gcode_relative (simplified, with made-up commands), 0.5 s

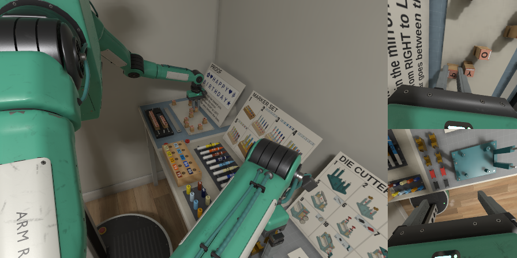R 405 -424 267, 0 0 -100, 0 -100 0, 110. L 615 498 29, -1 0 -100, -100 -3 1, 19. Base. Camera 187 -626 740, 28 76 -59, 94 -34 1

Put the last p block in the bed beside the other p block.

T2 G91 G1 X-1.5 Y-1.2 Z39.0 A0.1 B0.1 C0.5 S0.0
